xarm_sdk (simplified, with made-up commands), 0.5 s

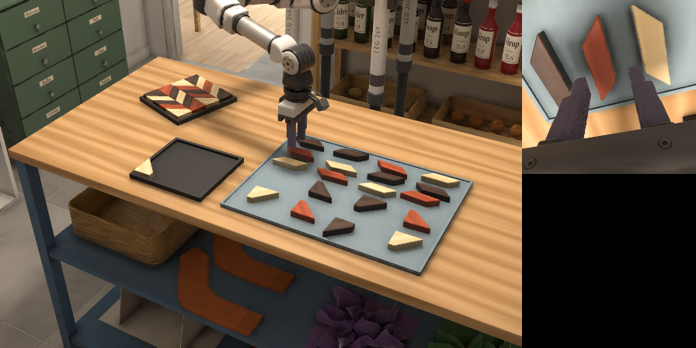R 687 165 64, 1 0 -100, 100 -5 1, 38. Base. Camera 2050 880 1009, -71 -43 -56, -51 86 -2
arm.set_servo_cartesian([687.0, 165.1, 64.2, 179.6, 0.2, 87.0])
arm.set_gripper_position(295)
base.move(0.0, 0.0, 0.0)

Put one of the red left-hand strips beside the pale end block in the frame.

arm.set_servo_cartesian([679.5, 173.0, 59.0, 179.7, 0.0, 89.5])
base.move(-0.1, 0.1, 0.0)
